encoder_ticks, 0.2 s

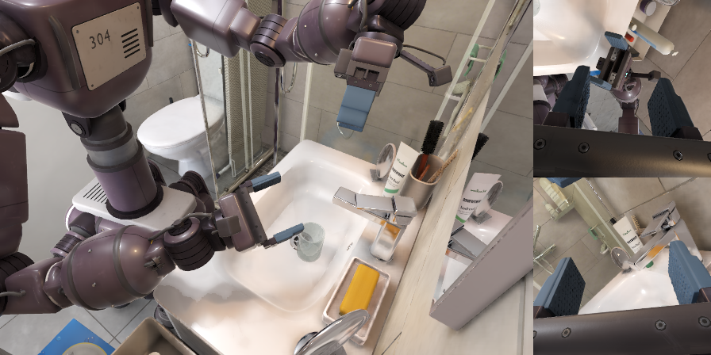R joints 19 37 -15 110 -66 9 -46, 634 -197 265, 76 61 22, 64 -64 -43, 86. L joints 86 11 -24 58 -106 94 50, 711 -120 405, -8 -60 -79, -2 -80 61, 60. Torso joints 219. Camera 717 -529 650, -24 69 -69, 94 33 1
2268,2471,1882,3303,1294,2148,1523,86,3029,2170,1775,2712,847,3121,2620,60,219

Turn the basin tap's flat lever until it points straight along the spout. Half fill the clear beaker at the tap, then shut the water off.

2331,2557,1771,3275,1295,2094,1594,86,3041,2168,1748,2697,819,3119,2634,60,219
